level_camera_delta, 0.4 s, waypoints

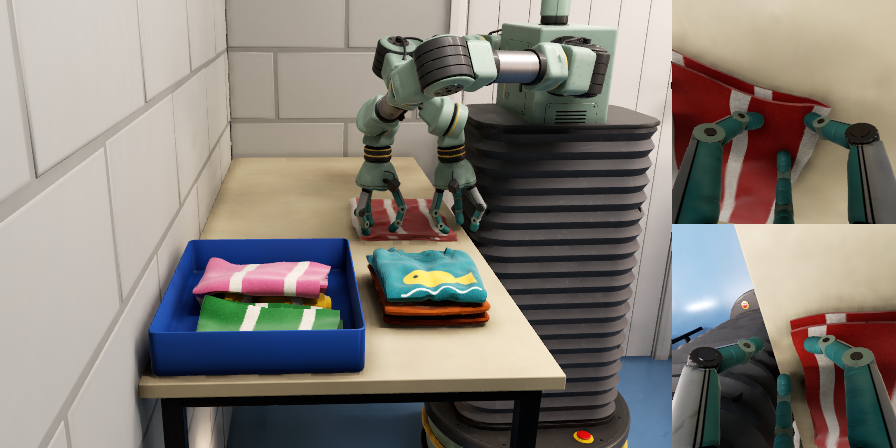R 279 478 1453, 17 99 1, -76 12 64, 53, tips 0 -34 146, 30 17 147, -30 17 147. L 93 485 1458, 0 100 0, -65 0 -76, 53, tips 0 35 147, 30 -17 146, -30 -17 146. Base. Camera 506, 0 31 95, 100 -1 0

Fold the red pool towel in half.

R498483500500500500499t500501500i500500500m500500500 L500488500500500500499t500501500i499501501m499500501 B500500500
